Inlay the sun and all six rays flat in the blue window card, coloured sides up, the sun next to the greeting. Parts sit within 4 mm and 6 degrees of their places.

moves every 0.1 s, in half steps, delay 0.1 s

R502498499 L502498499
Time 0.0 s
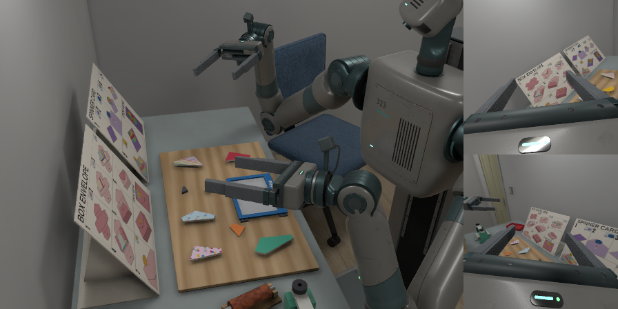C532 R486634572447515417418514555128e540706641 L494635450409509540541521589128e588704405

L502496499
L504494499
Re505500495 L504490499e500494500
L504486499e501488502
L502480499e501484502
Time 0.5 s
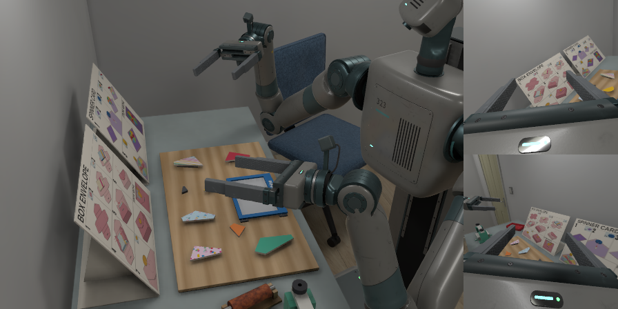C532 R486634572447515417418515555128e540706641 L494634450409510540541521589128e588704405

R504500499e514502485 L502478499e501480502
Re517500482 L502472499e500476500
Re520500480 L502468500e500470500
Re522498477 L504464501e500466500
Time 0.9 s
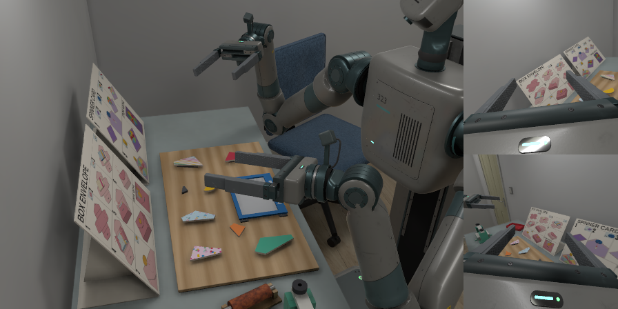C532 R486635572447515417418515555128e542706638 L494631450409510540541521589128e588701405

Re525496473 L504460499e502462500
Re530494473 L504456499e502460500
Re533492469 L502452499e502456500
Re535492468 L502450499e500452500
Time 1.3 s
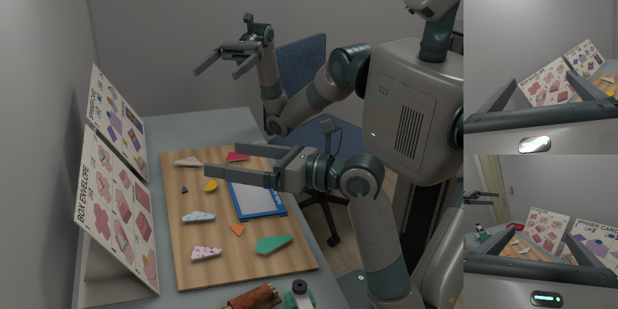C532 R486634572447515417418515555128e546705634 L494625450409510540541521589128e588695405

Re538488464 L502446499e500450500
R502500500e541486463 L504444499e500448500
Re541484463 L504442499e500444500
Re541482463 L504440499e498444500
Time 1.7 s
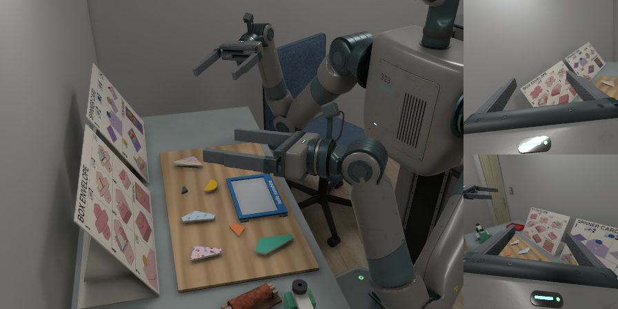C532 R486634572447515417418514555128e552703629 L494617450409510540541521589128e588686405

Re541480463 L504438499e498442500
R504498499e541478463 L502436499e496442499
Re541476463 L502436500e496440499
Re541474463 L502436500e496440499
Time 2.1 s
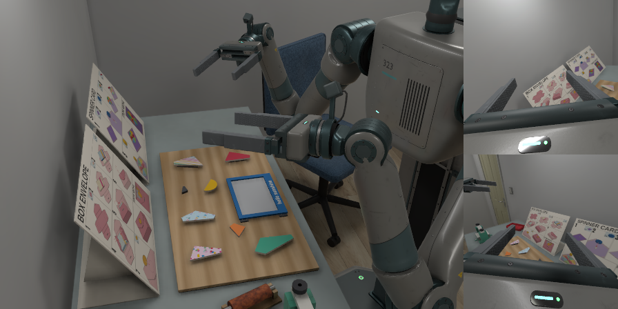C532 R486635572447515417418515555128e559700623 L494607450409510540541521589128e588677405

Re541472463 L504438501e498440500
Re541470463 L504440499e500442500
Re540468465 L504442499e502444500
Re540466465 L504442499e500444500
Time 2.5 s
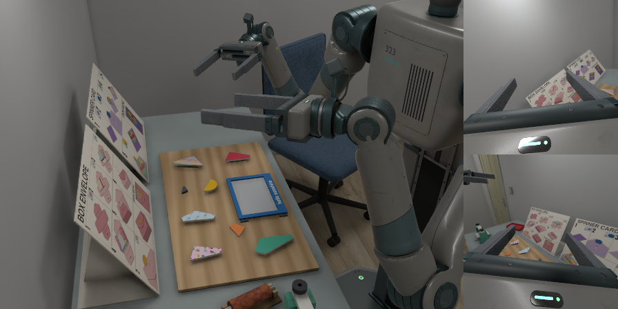C532 R486635572447515417418515555128e566696617 L494597450409510540541521589128e587667405

Re538464466 L502442499e500444500
Re536462466 L502442499e500446500
Re536462466 L502444499e501446502
Re533460467 L504446499e503448503
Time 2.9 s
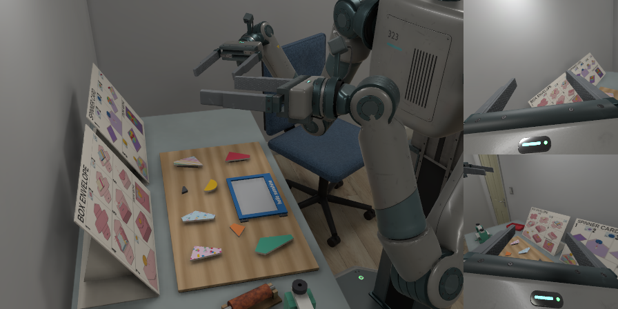C532 R486635572447515417418515555128e572690611 L494588450409510540541521589128e587658405

Re533458467 L504448499e505452503
Re533456467 L504452499e507454504
Re528460472 L504456501e507456504
Re522464477 L504460501e506462501
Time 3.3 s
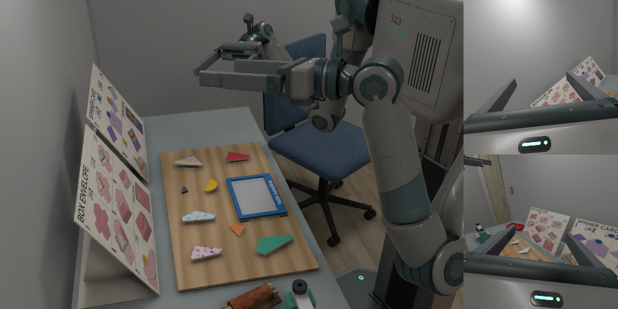C532 R486635572447515417418515555128e578684606 L494580450409510540541521589128e587650405

Re517470482 L502464500e502466500
R502496499e514474485 L502468499e500470500
Re511478488 L502472499e500474500
L504476499e500480500
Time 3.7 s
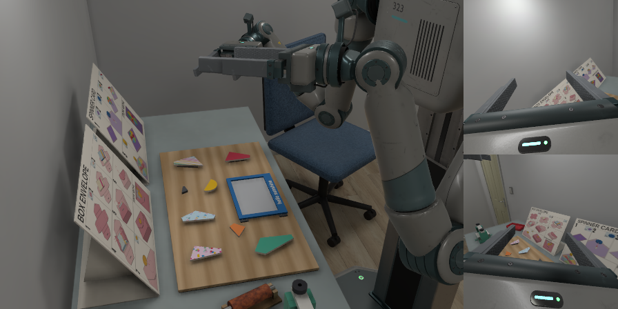C532 R486635572447515417418515555128e582679603 L494574450409510540541521589128e588644405

L504480501e500484500
L504484501
hold
hold
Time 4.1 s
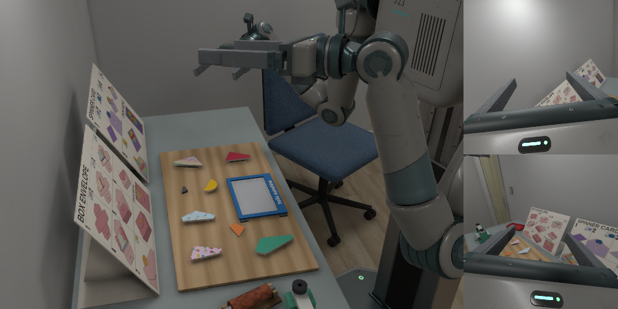C532 R486635572447515417418515555128e584676601 L494571450409510540541521589128e588641405

hold
hold
R504500501502498499500 L502506507499500498460
R503504503507496498500 L499516518497498495460
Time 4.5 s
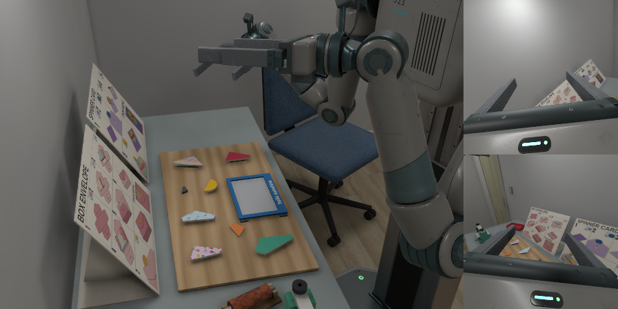C532 R486635572447515417418515555128e584676601 L494571450409510540541521589128e588640405

R503512505514492493500 L496536540495496488460
R504520507519488490500 L492554562492496482468
R504530509526482486500 L487574581492494473500
R506536510533480486500 L486586594491494469500
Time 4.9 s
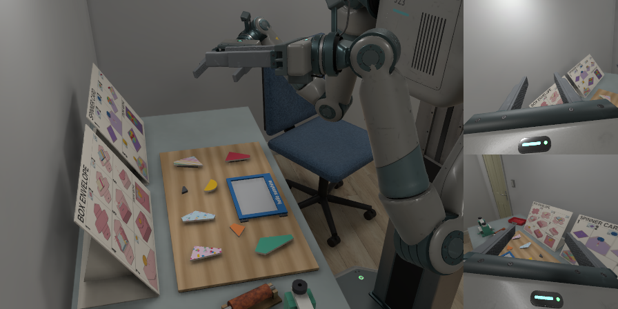C532 R486637573451523416416514552128e582674606 L493577456409517538541521589067e586641408

R505540512537478485500 L485596599490492466500
R508542510539478485500e467452595 L487600600490492466500
R508544510540476488500e471442604 L487602598490492466500
R508546510540476488500e471440598 L488602596490492466500
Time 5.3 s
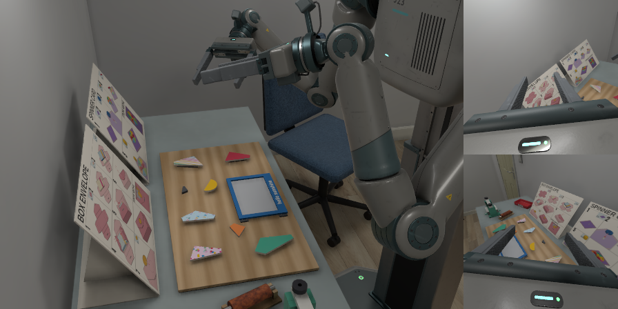C532 R487644575464544417411511544128e577669619 L490593472412535532540518590067e578642417

R510546511540476490500e466442584 L488602596490492466500
R510548511539478492500e467438580 L488604596492492467500e463490548
R508550510541478494500e468432583 L488606594492494467500e461468517
R508552508543478494500e465436573 L489608592491494469500e457452497
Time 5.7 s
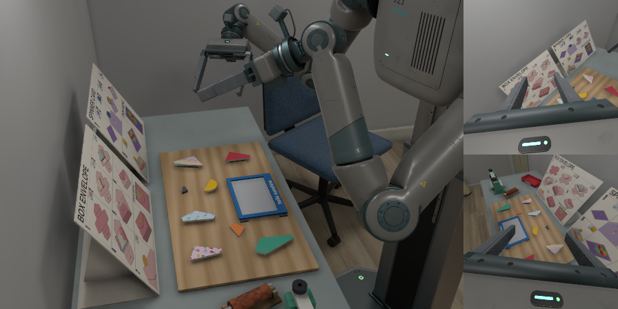C532 R487652576478563426406507534128e572659634 L487610488419552527539515591067e572643429

R510556509542476496500 L490608588493494469500e454448501
R510560509540476498500 L490610588493494469500e455454515
R510564511537478499500 L488610586496494468500e454456525
R508564510533482500500 L488612586495494470500e459472545
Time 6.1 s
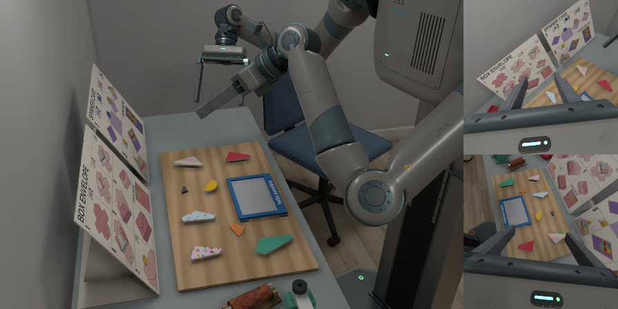C532 R488662578488579440403503523128e567650644 L484628503428567521538512592067e565635429

R508554508525488500500 L489612582497494470500e462478552
R507542504516492500500 L492614580497494472500e467484557
R506524501 L492614579497494472500e471488565
L491616576497494472500e469482562
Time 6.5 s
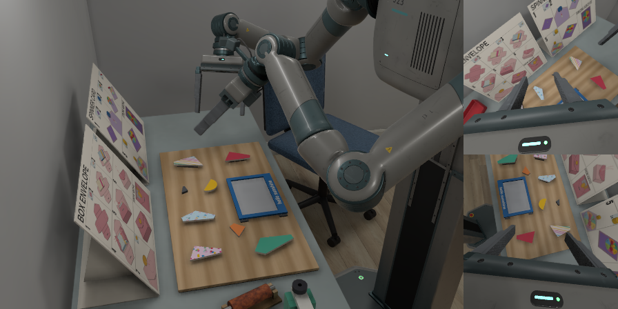C532 R489671579492586450401500516128e564647646 L481647517440578517536508593067e559631437

R502502499 L490618572498496475500e476492568
L490620570498496475500e477488564
L494624564500496477500e481492565
L495624561499496479500
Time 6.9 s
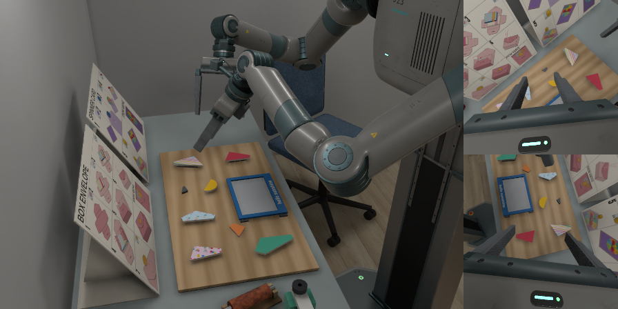C532 R489672579492587451401500515128e564647646 L479666529452586514534504594067e555629447

L495628552499496481500
L496628547500496484500
L497622536501498488500
L499610527500498492500
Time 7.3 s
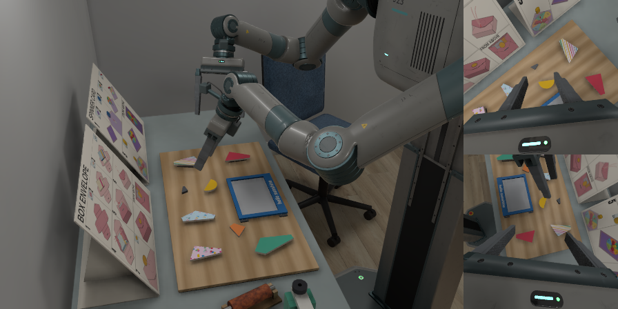C532 R489672579492587451401500515128e564647646 L478687537461591512532501595067e553631459

L500584515
L502558507
L503530503
L504514501
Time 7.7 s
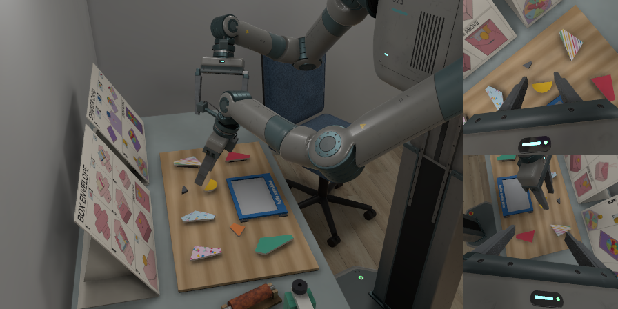C532 R489672579492587451401500515128e564647646 L477701540464592512532500595067e556635466

hold
hold
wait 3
R504496499 L505496497
L505494497
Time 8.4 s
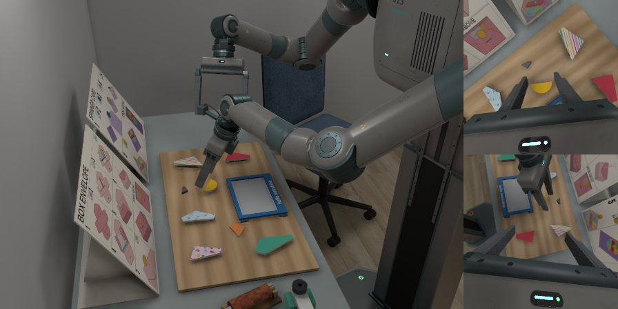C532 R489672579492587451401500515128e564647646 L477703540464592512532500595067e556635466

hold
R504496499
hold
hold
L504504499
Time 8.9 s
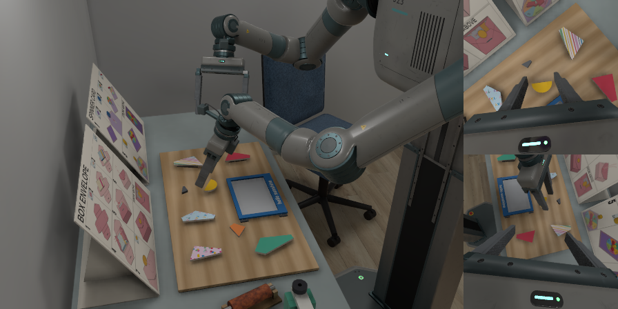C532 R489671579492587451401500515128e564647646 L478702540464592512532500595067e556635466

L504512499
L504520499
L502522499
L502520499
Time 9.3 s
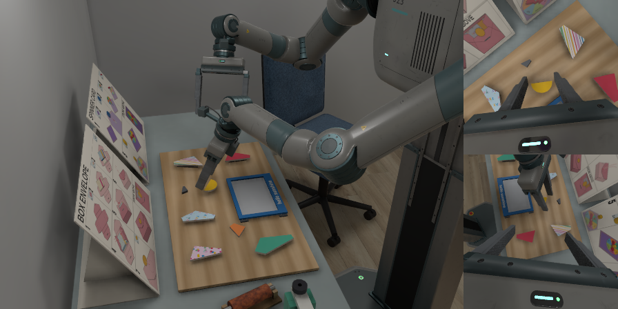C532 R489671579492587451401500515128e564647646 L478704540464592512532500595067e557636466

L502516499e497496503
L504510499e492490500
L502506499e488486499
Le492488500
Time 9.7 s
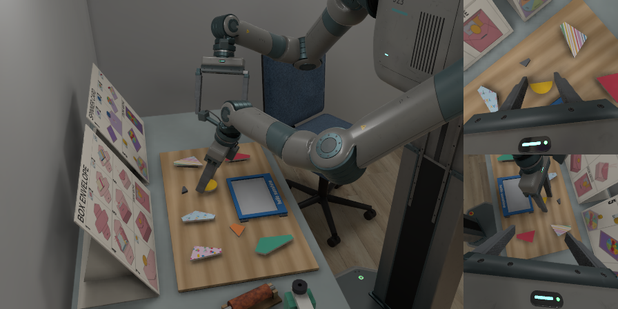C532 R489671579492587451401500515128e564647646 L478707540464592512532500595067e557636467

hold
hold
L504498501502500499490
hold
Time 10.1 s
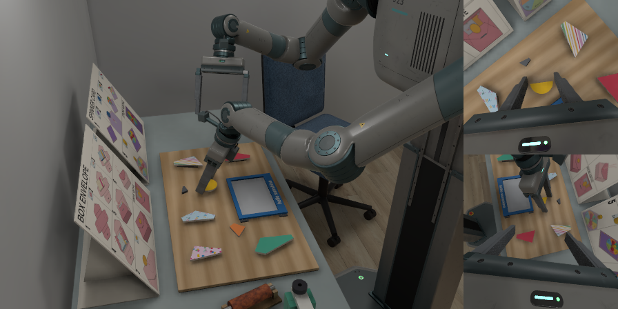C532 R489671579492587451401500515128e564647646 L478708540464592512532500595067e556635466

hold
L502498499500500500500
hold
hold
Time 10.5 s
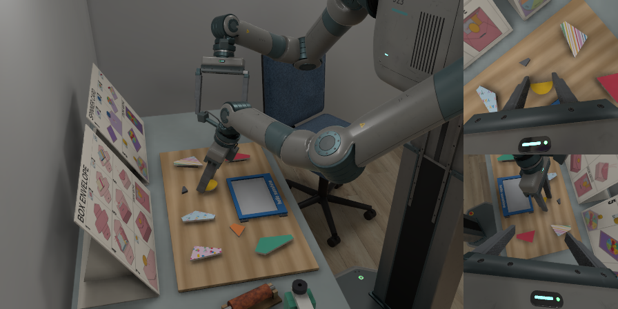C532 R489671579492587451401500515128e564647646 L478708540464592513532499595057e556635466

hold
hold
L506486500500504500500
L509478498500508500500
L515468498500518500500
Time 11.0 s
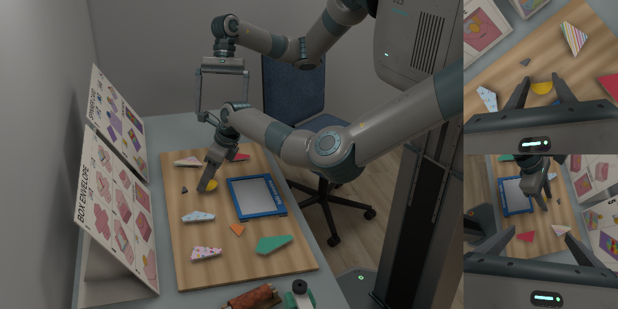C532 R489671579492587451401500515128e564647646 L478708540464593513532499595057e556635466

L522468495500530500500
L528468495500540500500
L533472494500546500500
L536476495500550500500
